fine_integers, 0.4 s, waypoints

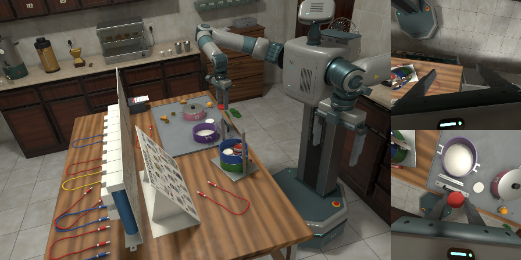R 453 -235 158, 0 -1 -100, 1 -100 1, 52. L 507 501 305, 0 0 -100, 0 100 0, 128. Base. Camera 1219 963 915, -37 -76 -53, -86 49 -11
45251,-23539,15784,31329,80,-76,5245,50651,50107,30541,9,-31393,-9,12800,0,0,0

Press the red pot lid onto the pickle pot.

51438,-7304,15758,31448,88,-20,4253,50630,50187,30517,10,-31409,9,12800,7,-19,4
